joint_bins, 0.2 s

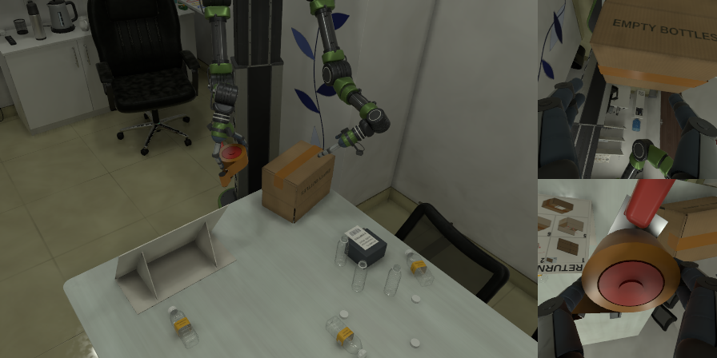R joints 7 22 97 -15 -88 -129, 643 -276 1135, 13 26 -96, -56 81 15, 99, tips 0 -55 145, 12 61 146, -12 60 147. L joints 7 32 58 53 -101 142, 557 153 1058, -61 -37 -70, 58 -81 -7, 119, tips 0 68 146, 12 -68 147, -12 -67 147. Torso joints 820. Base. Camera 2005 -515 2131, -75 21 -62, 25 97 2

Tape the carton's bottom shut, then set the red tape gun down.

146 122 127 140 149 93 169 128 128 128 128 128 128 128 128 128 128 128 128 128 128 128 239 128 128 128 128 128 128 128 128 128 128 128 128 128
